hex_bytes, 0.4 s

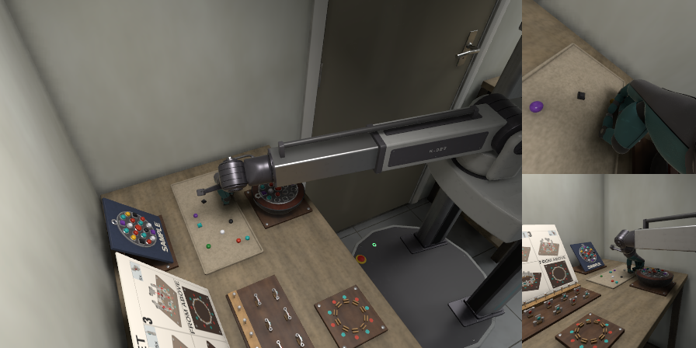R -118 826 746, 0 100 0, -28 0 96, 0, tips 18 36 104, 19 58 103, 6 35 84, -8 31 76, -17 31 67. Base. Camera 828, 0 69 72, 100 0 0

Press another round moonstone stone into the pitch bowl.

8077FE7E7800800800FEB8008008007FF7F27FB8017F37C48027F37CD7FF7FF7E7800800800
